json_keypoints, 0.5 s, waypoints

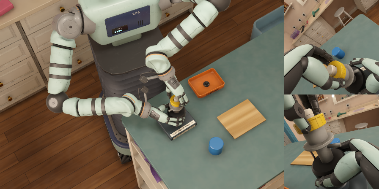R 474 61 94, -16 89 -42, 98 17 -1, 63, tips 13 2 104, 18 77 105, 4 79 105. L 477 55 191, 0 1 -100, -88 -47 -1, 39, tips 13 -13 105, 17 -64 105, 3 -65 106. Camera 1239 -251 1565, -51 12 -85, 34 94 -7
{"right": {"points": [493.4, -46.1, 145.2, 433.6, 53.8, 94.5, 515.1, 68.1, 94.1], "thumb": [12.6, 2.5, 104.3], "index": [18.1, 76.9, 105.3], "middle": [4.1, 78.8, 105.2]}, "left": {"points": [477.0, 54.7, 310.6, 451.2, 41.5, 190.4, 503.5, 69.3, 190.7], "thumb": [13.4, -12.8, 104.6], "index": [17.4, -64.3, 105.3], "middle": [3.1, -65.0, 105.8]}}

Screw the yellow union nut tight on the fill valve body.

{"right": {"points": [493.8, -47.3, 145.7, 441.4, 53.9, 94.9, 508.5, 65.6, 94.7], "thumb": [15.9, 54.1, 88.3], "index": [17.1, 41.6, 99.3], "middle": [4.3, 58.3, 102.2]}, "left": {"points": [473.5, 53.8, 309.9, 455.1, 67.1, 190.0, 491.7, 42.0, 189.8], "thumb": [13.1, -28.0, 102.5], "index": [17.4, -51.3, 103.3], "middle": [3.5, -56.3, 104.2]}}
